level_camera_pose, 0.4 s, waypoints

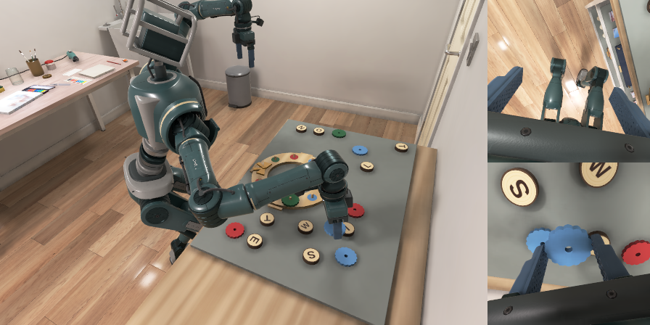R 202 671 560, 15 99 -1, 1 1 100, 56. L -25 466 1290, 0 100 0, 40 0 -92, 110. Base. Camera 760, -4 62 79, 100 7 0
R550668390515599499501501600056 L494617572500600500540500408110 B500500500

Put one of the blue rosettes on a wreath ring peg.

R545668425514599502491499600052
